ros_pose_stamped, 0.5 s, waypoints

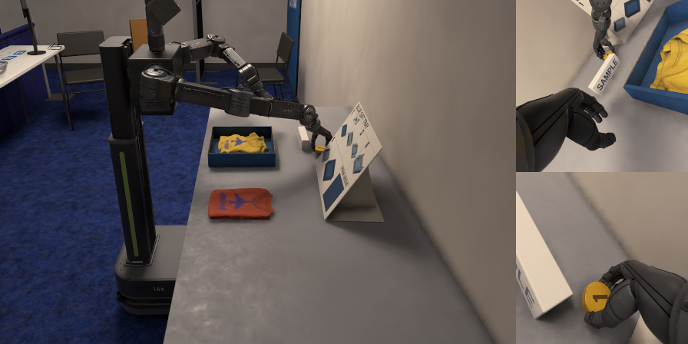R 714 -71 26, 0 -1 -100, 92 38 -1, 48, tips 13 9 104, 17 69 105, 3 70 105, -11 64 102, -23 66 91. L 489 176 87, 1 0 -100, -89 45 -1, 26, tips 12 -20 105, 18 -59 105, 3 -58 105, -11 -59 102, -24 -60 92. Base. Camera 402 -1786 808, 2 89 -46, 100 -3 1
right_pose: {position: {x: 0.7140, y: -0.0709, z: 0.0259}, orientation: {x: 0.557, y: 0.831, z: -0.004, w: 0.001}}
right_gripper: {position: 0.0482}
right_thumb: {thumb_x: 0.0129, thumb_y: 0.0087, thumb_z: 0.1044}
right_index: {index_x: 0.0175, index_y: 0.0692, index_z: 0.1053}
right_middle: {middle_x: 0.0028, middle_y: 0.0699, middle_z: 0.1049}
right_ring: {ring_x: -0.0110, ring_y: 0.0639, ring_z: 0.1017}
right_little: {little_x: -0.0231, little_y: 0.0660, little_z: 0.0915}
left_pose: {position: {x: 0.4889, y: 0.1760, z: 0.0874}, orientation: {x: -0.525, y: 0.851, z: -0.002, w: 0.002}}
left_gripper: {position: 0.0263}
left_thumb: {thumb_x: 0.0124, thumb_y: -0.0197, thumb_z: 0.1048}
left_index: {index_x: 0.0181, index_y: -0.0587, index_z: 0.1052}
left_middle: {middle_x: 0.0034, middle_y: -0.0584, middle_z: 0.1054}
left_ring: {ring_x: -0.0106, ring_y: -0.0593, ring_z: 0.1022}
left_little: {little_x: -0.0235, little_y: -0.0603, little_z: 0.0922}
base: {forward: 0.0000, left: 0.0000, turn_left: 0.000}

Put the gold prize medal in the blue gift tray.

right_pose: {position: {x: 0.6844, y: -0.0834, z: 0.0815}, orientation: {x: 0.557, y: 0.831, z: -0.001, w: 0.003}}
right_gripper: {position: 0.0332}
right_thumb: {thumb_x: 0.0138, thumb_y: 0.0279, thumb_z: 0.1015}
right_index: {index_x: 0.0177, index_y: 0.0572, index_z: 0.1035}
right_middle: {middle_x: 0.0030, middle_y: 0.0631, middle_z: 0.1040}
right_ring: {ring_x: -0.0109, ring_y: 0.0629, ring_z: 0.1015}
right_little: {little_x: -0.0231, little_y: 0.0658, little_z: 0.0915}
left_pose: {position: {x: 0.4886, y: 0.1760, z: 0.0876}, orientation: {x: -0.525, y: 0.851, z: -0.002, w: 0.003}}
left_gripper: {position: 0.0262}
left_thumb: {thumb_x: 0.0122, thumb_y: -0.0192, thumb_z: 0.1047}
left_index: {index_x: 0.0181, index_y: -0.0586, index_z: 0.1052}
left_ring: {ring_x: -0.0099, ring_y: -0.0602, ring_z: 0.1018}
left_little: {little_x: -0.0231, little_y: -0.0602, little_z: 0.0922}
base: {forward: -0.0001, left: 0.0000, turn_left: 0.000}
